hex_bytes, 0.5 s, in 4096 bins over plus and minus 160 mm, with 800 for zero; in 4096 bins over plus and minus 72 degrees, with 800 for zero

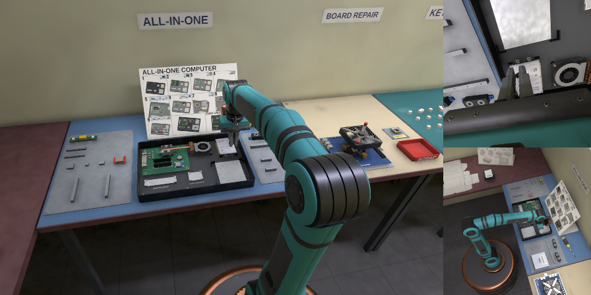R 68 708 855, 1 100 0, -98 1 -21, 8. Camera 786, 2 65 76, 100 -3 0

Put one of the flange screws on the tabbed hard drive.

80A87A9AB800800800F1D
